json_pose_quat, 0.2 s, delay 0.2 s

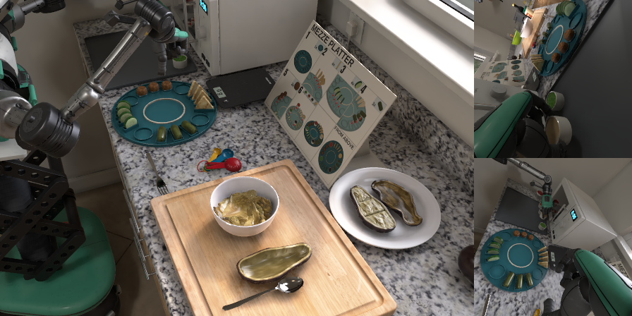R 472 -330 290, 0 0 -100, 50 87 -1, 29, tips 16 16 107, 16 78 108, 6 43 75, -10 41 66, -21 39 59. L 621 193 61, 38 -2 -92, 4 100 -1, 28, tips 15 -17 124, 15 -76 126, 7 -43 65, -10 -41 57, -22 -41 52. Base. Camera 211 -1401 973, 29 68 -67, 92 -39 0
{"right": {"position": [0.472, -0.330, 0.290], "rotation": [0.001, -0.258, -0.966, 0.002], "gripper": 0.029, "thumb": [0.016, 0.016, 0.107], "index": [0.016, 0.078, 0.108], "middle": [0.006, 0.043, 0.075], "ring": [-0.010, 0.041, 0.066], "little": [-0.021, 0.039, 0.059]}, "left": {"position": [0.621, 0.193, 0.061], "rotation": [0.196, 0.019, 0.980, -0.008], "gripper": 0.028, "thumb": [0.015, -0.017, 0.124], "index": [0.015, -0.076, 0.126], "middle": [0.007, -0.043, 0.065], "ring": [-0.010, -0.041, 0.057], "little": [-0.022, -0.041, 0.052]}, "base": [0.000, 0.000, 0.000]}

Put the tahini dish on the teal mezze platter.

{"right": {"thumb": [0.015, 0.017, 0.107], "middle": [0.006, 0.043, 0.074], "ring": [-0.010, 0.041, 0.065]}, "left": {"position": [0.599, 0.115, 0.101], "rotation": [0.194, -0.015, 0.981, -0.001], "gripper": 0.013, "thumb": [0.016, -0.032, 0.121], "index": [0.016, -0.060, 0.122], "middle": [0.007, -0.044, 0.063], "ring": [-0.010, -0.042, 0.056], "little": [-0.022, -0.042, 0.050]}}
